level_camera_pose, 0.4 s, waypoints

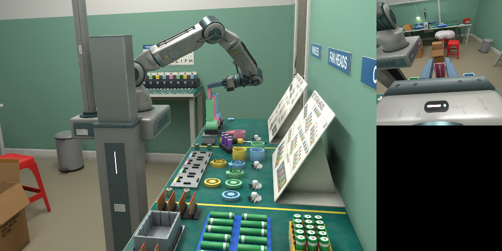R 102 251 1799, -96 18 20, 21 1 98, 30. Base. Camera 1285, -1 24 97, 100 4 0
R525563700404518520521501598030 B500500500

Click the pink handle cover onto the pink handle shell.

R527572700404518520521500598001
